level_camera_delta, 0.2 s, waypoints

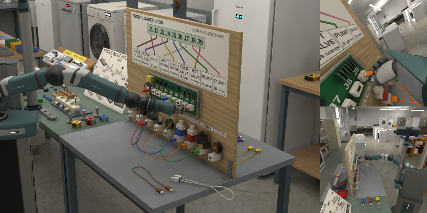R 103 737 2075, 81 27 51, 52 4 -85, 5, tips 14 32 124, 16 59 126, 6 45 62. Base. Camera 995, 0 33 94, 100 1 0

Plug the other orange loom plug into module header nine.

R502499502507501488495t504518494i503481493m500500500 B500500501
